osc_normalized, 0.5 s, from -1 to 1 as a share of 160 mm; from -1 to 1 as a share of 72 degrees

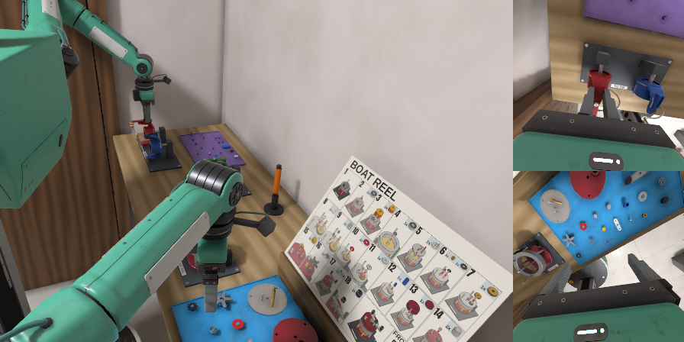R 518 -256 999, 0 0 -100, 0 -100 0, 110. L 224 652 930, 0 0 -100, 36 -93 0, 17. Base. Camera 530 -764 1536, 9 86 -50, 100 -6 8

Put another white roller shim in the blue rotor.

[0.000, 0.000, 0.000, 0.000, 0.000, 0.000, -1.00, 0.000, -0.007, 0.003, 0.002, -0.001, -0.003, 0.42, 0.000, 0.000, 0.000]
